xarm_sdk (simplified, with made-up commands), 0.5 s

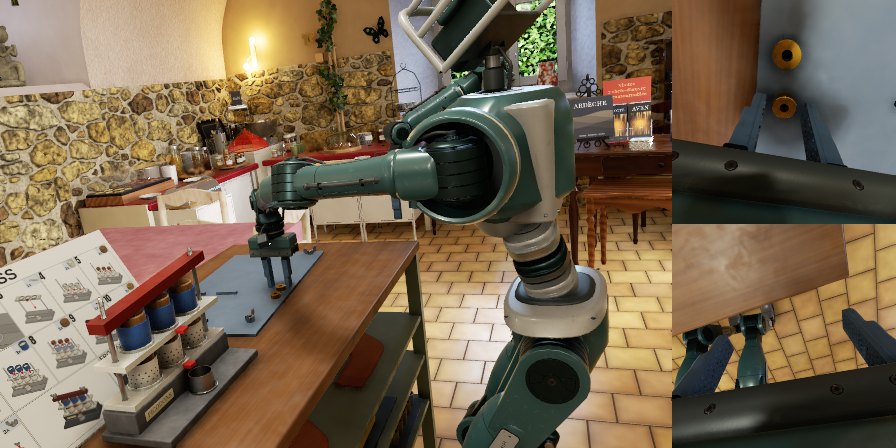R 349 -330 982, 0 0 -100, 0 -100 0, 110. L 570 1 888, -1 -1 -100, 99 13 -1, 36. Base. Camera -175 1058 1341, 46 -85 -25, -89 -44 -13
right.set_servo_cartesian([349.4, -329.5, 982.0, -180.0, 0.0, 0.1])
right.set_gripper_position(850)
left.set_servo_cartesian([570.1, 1.3, 887.8, -179.7, 0.3, 97.2])
left.set_gripper_position(281)
base.move(0.0, 0.0, 0.0)

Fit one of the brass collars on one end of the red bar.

left.set_servo_cartesian([570.0, 1.3, 881.8, -179.7, 0.3, 97.2])
